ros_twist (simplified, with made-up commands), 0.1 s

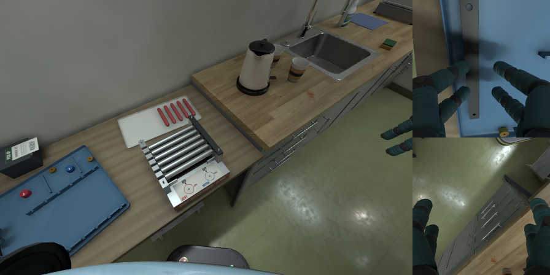R 327 -387 1072, 0 0 -100, 21 98 0, 112, tips 19 -66 131, 19 66 131, -19 66 131, -19 -66 131. L 130 609 774, 4 -12 -99, 78 -62 11, 27, tips 19 22 131, 19 -21 131, -19 -22 131, -19 22 131. Base. Camera 124 6 1345, 59 5 -81, 8 -100 0

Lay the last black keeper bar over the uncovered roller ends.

right_twist: {linear: {x: 0.000, y: 0.000, z: 0.000}, angular: {x: 0.00, y: 0.00, z: 0.00}}
right_gripper: {position: 0.112}
right_thumb: {thumb_x: 0.000, thumb_y: 0.000, thumb_z: 0.000}
right_index: {index_x: 0.000, index_y: 0.000, index_z: 0.000}
right_middle: {middle_x: 0.000, middle_y: 0.000, middle_z: 0.000}
right_ring: {ring_x: 0.000, ring_y: 0.000, ring_z: 0.000}
left_twist: {linear: {x: 0.018, y: -0.030, z: -0.029}, angular: {x: 0.00, y: 0.00, z: 0.00}}
left_gripper: {position: 0.027}
left_thumb: {thumb_x: 0.000, thumb_y: 0.000, thumb_z: 0.000}
left_index: {index_x: 0.000, index_y: 0.000, index_z: 0.000}
left_middle: {middle_x: 0.000, middle_y: 0.000, middle_z: 0.000}
left_ring: {ring_x: 0.000, ring_y: 0.000, ring_z: 0.000}
cmd_vel: {linear: {x: 0.000, y: 0.000}, angular: {z: 0.00}}
